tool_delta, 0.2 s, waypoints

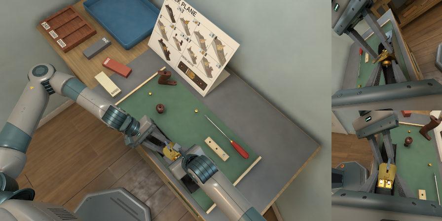R 28 933 213, -31 87 39, 78 0 63, 60. L -2 953 245, 71 66 -26, -67 50 -55, 37. Base. Camera 1012, 0 92 40, 100 0 0

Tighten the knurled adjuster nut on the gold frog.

R500500500500500500490 L503497499472490479500 B500500500
